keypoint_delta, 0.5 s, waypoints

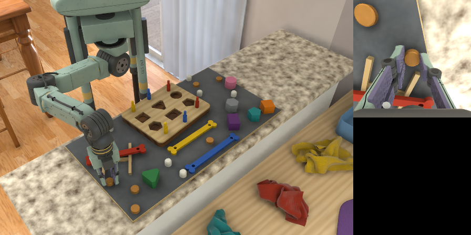R -221 912 698, 0 100 0, -89 0 -46, 24. Base. Camera 954, 0 68 74, 100 0 0

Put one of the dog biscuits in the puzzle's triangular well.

R528462567495499497503499501 B500500500
